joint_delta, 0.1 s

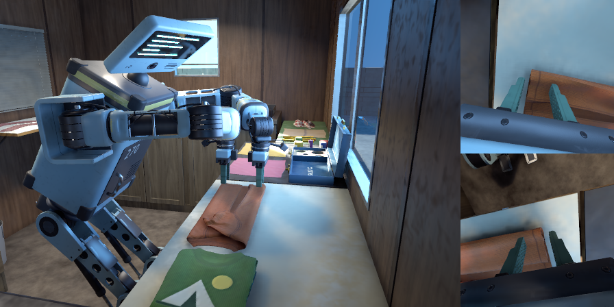R joints 123 -7 -101 89 -86 81 -82, 402 109 835, -1 -5 -100, 6 100 -5, 40. L joints 126 25 -107 92 -84 73 61, 535 102 832, 0 -4 -100, -7 -100 4, 43. Torso joints 360. Base. Camera 605 -1037 1256, -15 95 -27, 99 16 -1

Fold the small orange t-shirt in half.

R490496491493491492498500 L490497496496492492500500
